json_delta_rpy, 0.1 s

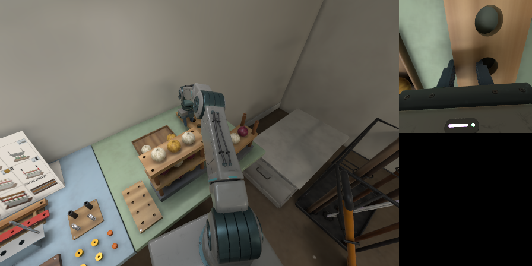R 732 -140 33, 0 1 -100, 20 -98 -1, 35. Base. Camera -3 117 771, 62 -28 -73, -41 -91 0

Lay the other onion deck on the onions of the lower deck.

{"arm": {"position": {"x": -8.2, "y": -3.9, "z": 11.8}, "rotation": {"roll": -0.1, "pitch": -0.4, "yaw": -3.0}, "grip": 0.18}}
